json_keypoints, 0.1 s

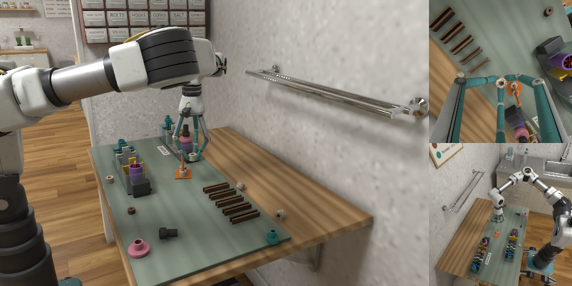R 546 -89 901, 0 0 -100, -42 91 0, 19, tips 0 -15 198, 15 9 199, -14 8 199. Base. Camera 186 -972 1332, 41 83 -38, 90 -44 0
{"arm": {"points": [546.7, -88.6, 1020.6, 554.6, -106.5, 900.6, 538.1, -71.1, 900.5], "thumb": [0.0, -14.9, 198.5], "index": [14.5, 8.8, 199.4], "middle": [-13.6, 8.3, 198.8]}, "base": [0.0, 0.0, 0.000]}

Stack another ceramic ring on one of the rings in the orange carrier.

{"arm": {"points": [547.9, -22.9, 1033.4, 552.7, -33.4, 913.4, 542.5, -11.6, 913.5], "thumb": [0.0, -2.4, 194.0], "index": [-4.3, -1.6, 192.4], "middle": [3.7, -0.9, 192.1]}, "base": [-0.1, 0.1, 0.000]}
